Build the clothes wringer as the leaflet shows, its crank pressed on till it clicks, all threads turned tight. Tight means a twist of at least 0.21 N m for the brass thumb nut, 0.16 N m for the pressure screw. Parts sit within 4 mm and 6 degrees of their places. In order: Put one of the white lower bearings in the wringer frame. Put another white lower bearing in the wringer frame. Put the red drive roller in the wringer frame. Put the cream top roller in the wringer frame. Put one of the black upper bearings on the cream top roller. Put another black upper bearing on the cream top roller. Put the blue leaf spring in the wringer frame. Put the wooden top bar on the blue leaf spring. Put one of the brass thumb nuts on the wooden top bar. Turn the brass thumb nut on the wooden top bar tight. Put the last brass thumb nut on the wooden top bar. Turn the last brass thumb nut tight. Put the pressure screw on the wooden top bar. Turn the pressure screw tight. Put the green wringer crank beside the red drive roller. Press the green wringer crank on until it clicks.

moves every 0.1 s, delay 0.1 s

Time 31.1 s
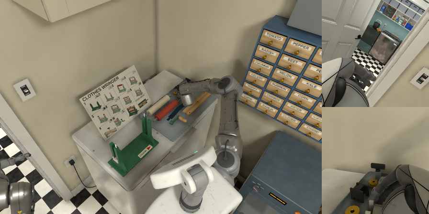C547 R538776538460578548562484577024t515530634i526571635m507571635r489544566e586683448 L359690362515544589599493487104t509510633i525388635m506387635r489387631e388747277

R500480499t504536485i497483494m499482492r500501497
R496470492500501500500t504537484i497481494m499481492r500501497
R489466479t504537484r500501498
R483466469500501500500t504537484
R479468463500502500500t504537485r500502499
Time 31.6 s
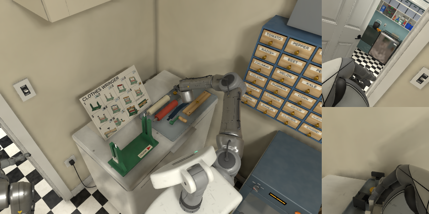C547 R535763532461578549563484576023t515531634i525570635m508570635r489545561e590673445 L359690362515544589599493487104t509510633i525388635m506387635r489387631e388747277

R477470461t504537484e497479494
R476470461499502500500t504537484
R477470460t504537484
R477470460500502500500t504537484
R477470460t504537484
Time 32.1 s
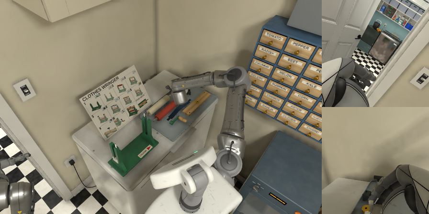C547 R523747511463578550565484574023t515531634i525570635m508570635r489547560e590662441 L359690362515544589599493487104t509510633i525388635m506387635r489387631e388747277

R476470460499501500500t504537484
R476470461499502500500t504538484e483480495
R477470461500502500500t504538484
R477470460500502500500t504537484
R477470460t504537484
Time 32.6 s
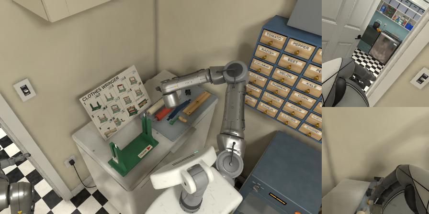C547 R510730490464578551568484572023t515531634i525570635m508570635r489547560e583651438 L359690362515544589599493487104t509510633i525388635m506387635r489387631e388747277

R477470460499502500500t504538484
R477470460t504538484e472480491
R476472459500502500500t504538484
R475474458t504538484
R474480457500502499500t504538484
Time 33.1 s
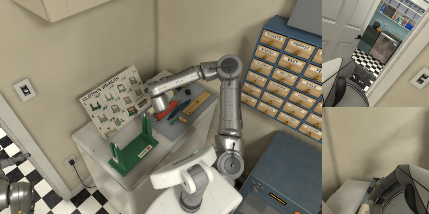C547 R497715468466578553570484569023t515531634i525570635m508570635r489547560e569641433 L359690362515544589599493487104t509510633i525388635m506387635r489387631e388747277

R474488455t504538484
R474495455499502500500t504538484
R475501457t504538484e453488483
R481507467500501500500t504538484e458487481
R491513482500501500500t504538484e471498490
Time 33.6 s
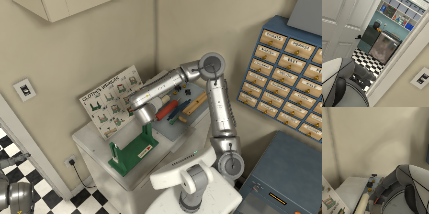C547 R483711444468578554572484567023t515531634i525570635m508570635r489547560e546634425 L359690362515544589599493487104t509510633i525388635m506387635r489387631e388747277

R498513493t503538484
Rt503538484
R502501500t503538484
Rt503538484
Rt503538484
